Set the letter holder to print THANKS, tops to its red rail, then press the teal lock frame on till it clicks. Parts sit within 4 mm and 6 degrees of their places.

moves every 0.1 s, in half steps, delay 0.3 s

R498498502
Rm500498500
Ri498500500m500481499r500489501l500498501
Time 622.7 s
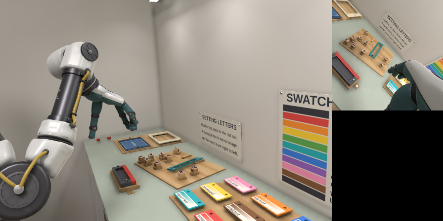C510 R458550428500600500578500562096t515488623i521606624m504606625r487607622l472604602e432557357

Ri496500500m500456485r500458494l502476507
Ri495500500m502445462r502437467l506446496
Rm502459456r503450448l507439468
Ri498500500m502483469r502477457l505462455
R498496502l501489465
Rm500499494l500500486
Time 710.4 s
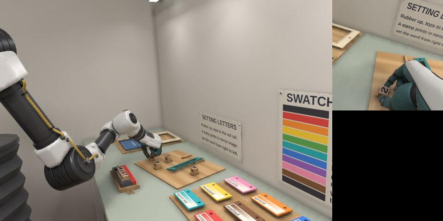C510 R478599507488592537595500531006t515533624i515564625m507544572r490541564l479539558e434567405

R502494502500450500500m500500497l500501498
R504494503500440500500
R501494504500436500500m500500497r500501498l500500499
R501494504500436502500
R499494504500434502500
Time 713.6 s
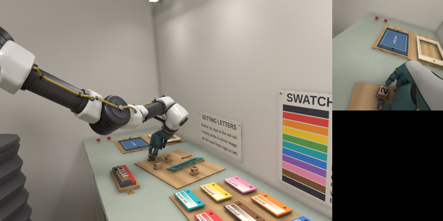C510 R479599509462592489473500596023t515520625i515573626m507543574r490540566l479539559e456540431

R497496492500566500500
R495496493500566500500
R495494493502566500500
R495496495502566500500
R495496495502568500500
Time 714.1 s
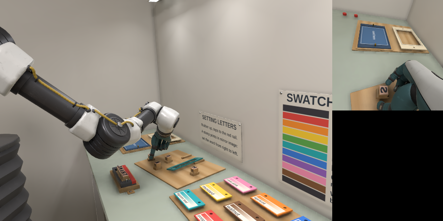C510 R479599508462592507520501598023t515520625i515573626m507543574r490540566l479539559e457551409

R495498495500568500500
R495498495500566500500
R495500495500566500500
R494498497500566500500
R492500497498566500500t500502500i500498500
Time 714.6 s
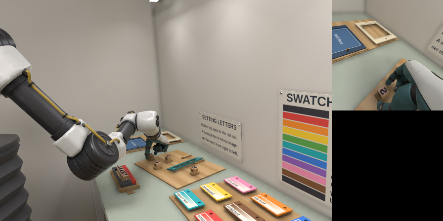C510 R479599507471592527568500573023t515520625i515573626m507543574r490540566l479539559e449560400

R494498499498554500500t501506499i501493499m499501500r500500499l500500499
R496498499500540500500t500504500i500496500m499501501r499500500l500500501
R498498498500522500500t500505499i500495499m500501500r500500499l500500499
R498498498500510500500t500499500i499500500m500500501r500500501l500500501
Rt500500501
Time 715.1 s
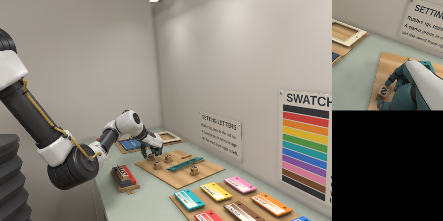C510 R478599507486592537594500534017t515525624i515568625m506544574r490540566l479539559e435566404

Rt500499500i500501500
hold
hold
hold
R498498502
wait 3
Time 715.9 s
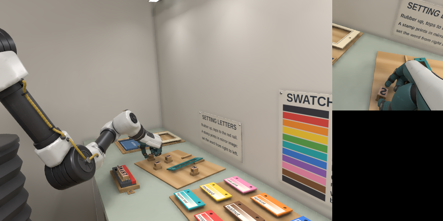C510 R478599507488592537595500530016t515525624i515568625m506544575r490540567l478539560e434566405

Rt500504500i500496500
hold
Rt500504500i500496500
Rt500504500i500496500
Ri500496500
Rt500503500i500495500
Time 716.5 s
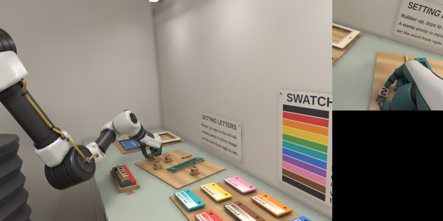C510 R478600507488592537595500530011t515528624i515565625m506544575r490540567l478539560e434566405

Rt500501499i500497499m500500499r500500499l501500499
Rt501505498i501495498m500500497r500500497l501500497
R496492499
R496470499t500507499i500495499m500500497r500500497l500500497
R496444497m500500497r500500497l500500498
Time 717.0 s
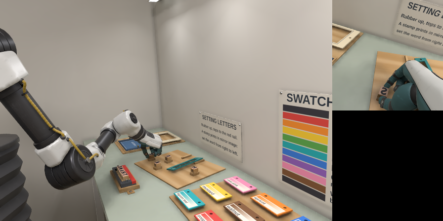C510 R478599507488592537595500530008t515530624i515562625m506544574r490540566l479539559e434566405

R493422493t500506499i501495499m500500497r500500497l500500498
R482418483500498500500i501494498m500500497l500501498
R459432458498496500500
R436456433498494500500m500500497r500501498l500501499
R419480414500492500500
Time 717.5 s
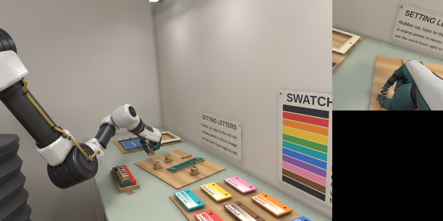C510 R477589507488592538595500530007t515531624i515562625m506544569r490540561l479539555e437565405

R412492407500492500500
R412498407500492500500
R417498414500492500500
R434498435
R452500453498496502500
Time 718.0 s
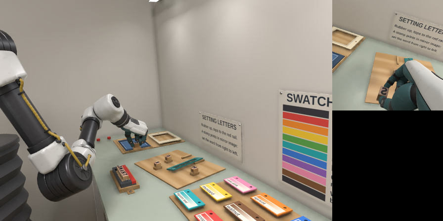C510 R461582489487592537594500535007t515531624i516562625m506544566r490541559l478541554e432569386

R475500476
R489500492
hold
hold
hold
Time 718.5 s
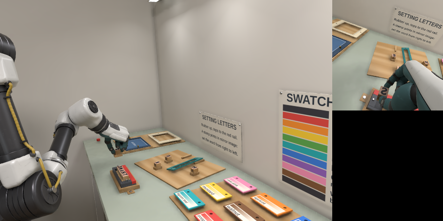C510 R450582476485592536592500538007t515531624i516562625m506544566r490541559l478541554e423570377

hold
hold
R497498504
hold
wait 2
R498516498502502502500
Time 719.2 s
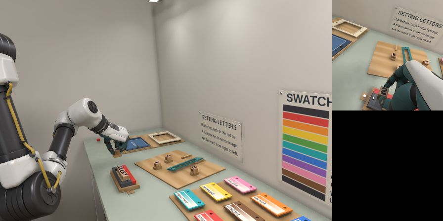C510 R450582477485592536592500539007t515531624i516562625m506544566r490541559l478541554e422571377

R499532496504506503500
R499542496504506503500
R498538500502504502500
R498534502
R498528502
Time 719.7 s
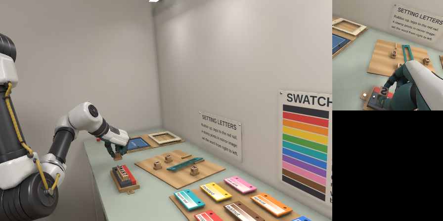C510 R450587476484591537593501536007t515531624i516562625m506544566r490541559l478541554e421571375

R498516500
hold
hold
hold
R498498502
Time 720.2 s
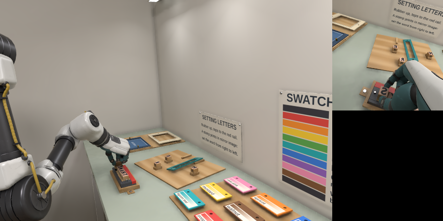C510 R450593476484591538593502536007t515531624i516562625m506544566r490541559l478541554e419571373

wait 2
R500500500500502500500
R502504500
R500508500
R500510500
R498510500
R498508502500500498500
R497508504
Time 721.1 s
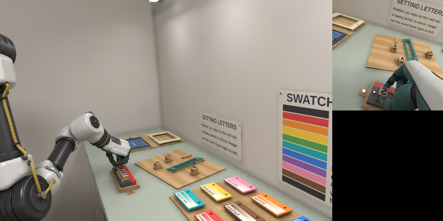C510 R450594476484591538594502535007t515531624i516562625m506544566r490541559l478541554e419570372

R497506504
R498504502
R498500502
hold
hold
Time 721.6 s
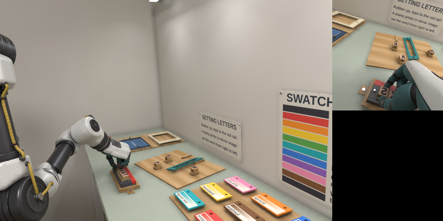C510 R450597476485591538594501535007t515531624i516562625m506544566r490541559l478541554e418571372

Rt501503499i500498499
Rt499500500i500499500
Rt500498500i500502500
Rt500496500i500504500
Rt500493500i500507500m500500502r500500502l500500501
Rm500501503r500500504l500500502
Rt500497500m500501504l500500503
Rt500499500m500501504r500500504l500500502
Rm500500502r500500502l500500502
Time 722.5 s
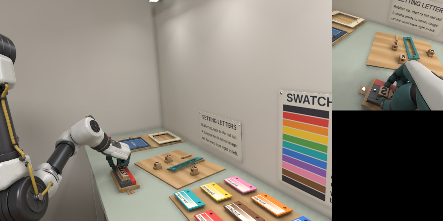C510 R450597476485591538594501535016t515525624i516568625m506544567r490541560l478541554e418571372

Rm500500502r500500502
Rm500500502
Rr500500501l500499501
R498482502t500488500i499513500l501498502
R500454502m500499501
R512430504500510498500i500510500
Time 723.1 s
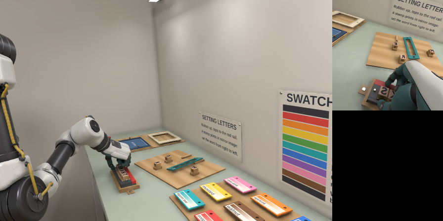C510 R450597476485591538594501535020t515523624i515570625m506545572r490540565l478540558e418571372

R529422506499524496500m500499501
R551438511497540494500
R569464515497552492500
R580488519497560490500
R582498519497562490500
